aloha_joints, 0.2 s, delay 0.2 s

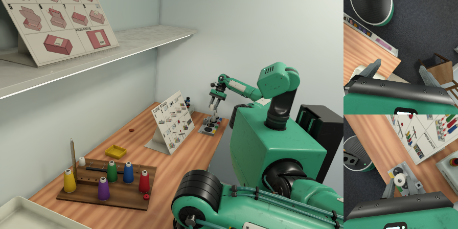R joints 96 135 -89 81 -70 96 -93, 68 -805 186, 32 26 -91, 65 -76 1, 32. L joints 2 116 11 108 119 -94 21, 432 487 385, 0 0 -100, 0 100 0, 110. Torso joints 578. Base. Camera 516 779 881, -9 -90 -43, -99 6 8
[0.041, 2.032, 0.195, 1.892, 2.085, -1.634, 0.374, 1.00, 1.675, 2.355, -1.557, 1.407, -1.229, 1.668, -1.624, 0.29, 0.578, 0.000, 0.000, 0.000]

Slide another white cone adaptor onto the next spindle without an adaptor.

[0.041, 2.032, 0.195, 1.892, 2.084, -1.634, 0.374, 1.00, 1.721, 2.308, -1.649, 1.235, -1.265, 1.645, -1.763, 0.21, 0.579, 0.000, 0.000, 0.000]
